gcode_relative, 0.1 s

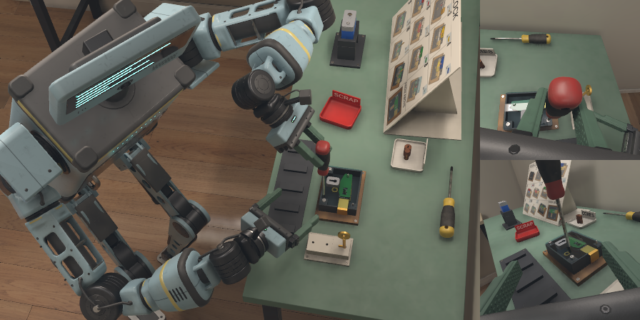R 548 122 941, 2 99 -14, 100 -2 0, 100. L 556 205 1060, 72 18 -67, 25 -97 0, 33. Base. Camera 1153 -528 2355, -45 38 -81, 73 68 -9

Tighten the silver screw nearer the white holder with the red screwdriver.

T2 G91 G1 X0.9 Y0.6 Z-1.3 A0.0 B0.0 C0.0 S0.5
